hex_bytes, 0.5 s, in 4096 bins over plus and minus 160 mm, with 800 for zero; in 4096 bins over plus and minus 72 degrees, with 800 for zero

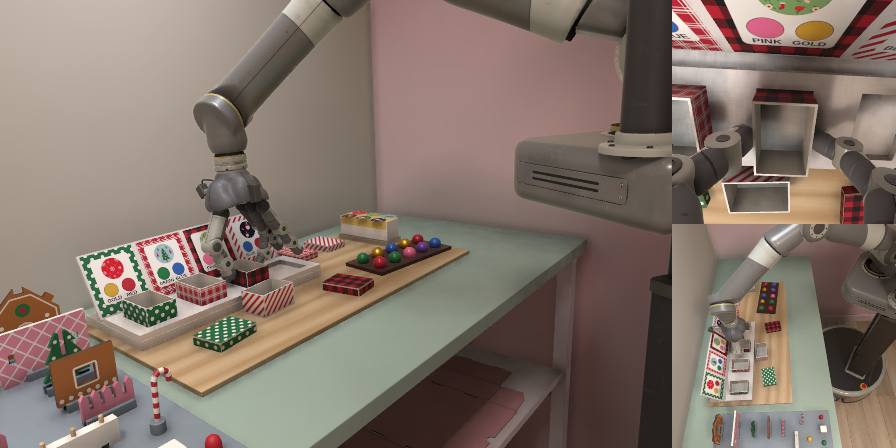R -188 303 964, 4 100 -3, 65 0 76, 48, tips 0 -38 176, 30 116 165, 0 33 178, -30 112 167. Base. Camera 371, -1 24 97, 100 5 0

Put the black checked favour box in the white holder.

8028097CB7FE7F1800A7D8007AA8088008008008008738138007D482D800800800
